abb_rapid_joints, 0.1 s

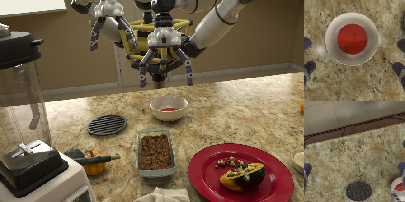R joints 131 -5 -90 67 -51 101 130, 549 158 282, 0 0 -100, -59 81 0, 202, tips 29 -117 235, 29 116 235, -29 116 235, -29 -116 235. L joints -11 133 21 107 -61 77 -24, 624 579 169, 20 15 -97, 59 -81 0, 183, tips 29 104 234, 29 -104 234, -29 -104 234, -29 104 235. Torso joints 477. Camera 1438 1231 557, -67 -62 -42, -65 76 -7
T_ROB_R: MoveAbsJ [130.5,-4.5,-90.3,67.4,-51.3,101.3,129.6], vmax, fine, tool0;
T_ROB_R: g_MoveTo 201.7;
T_ROB_R: Set_thumb [29.5,-116.6,234.7];
T_ROB_R: Set_index [29.5,116.3,234.7];
T_ROB_R: Set_middle [-29.5,116.3,234.7];
T_ROB_R: Set_ring [-29.5,-116.3,234.7];
T_ROB_L: MoveAbsJ [-10.6,133.5,21.3,106.8,-61.0,77.0,-24.5], vmax, fine, tool0;
T_ROB_L: g_MoveTo 182.6;
T_ROB_L: Set_thumb [29.5,104.0,234.5];
T_ROB_L: Set_index [29.5,-104.3,234.3];
T_ROB_L: Set_middle [-29.5,-104.3,234.3];
T_ROB_L: Set_ring [-29.5,104.3,234.7];
Set_torso [477.3];

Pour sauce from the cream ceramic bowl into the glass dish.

T_ROB_L: MoveAbsJ [-10.5,133.3,21.0,107.1,-61.6,76.5,-24.3], vmax, fine, tool0;
T_ROB_L: g_MoveTo 182.7;
T_ROB_L: Set_thumb [29.5,104.6,234.9];
T_ROB_L: Set_index [29.5,-103.8,234.6];
T_ROB_L: Set_middle [-29.5,-103.8,234.6];
T_ROB_L: Set_ring [-29.5,104.8,234.6];
